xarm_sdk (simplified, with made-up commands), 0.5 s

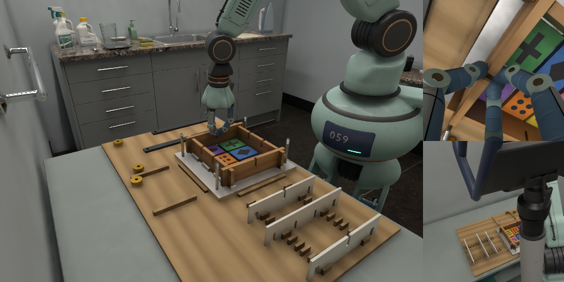R 333 -298 81, -3 -7 -100, 21 97 -7, 5, tips 0 -15 147, 4 5 145, -8 5 144. Base. Camera 900 217 446, -64 -61 -46, -69 73 -1
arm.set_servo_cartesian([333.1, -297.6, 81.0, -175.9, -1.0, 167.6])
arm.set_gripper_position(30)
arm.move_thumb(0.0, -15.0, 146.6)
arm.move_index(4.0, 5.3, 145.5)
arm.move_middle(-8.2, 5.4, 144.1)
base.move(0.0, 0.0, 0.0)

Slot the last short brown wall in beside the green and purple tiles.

arm.set_servo_cartesian([333.1, -297.5, 74.8, -175.9, -0.9, 168.1])
arm.set_gripper_position(0)
arm.move_thumb(0.0, -2.0, 139.8)
arm.move_index(-1.1, -6.6, 139.5)
arm.move_middle(-0.4, -0.2, 139.1)
base.move(-0.1, -0.1, 0.0)
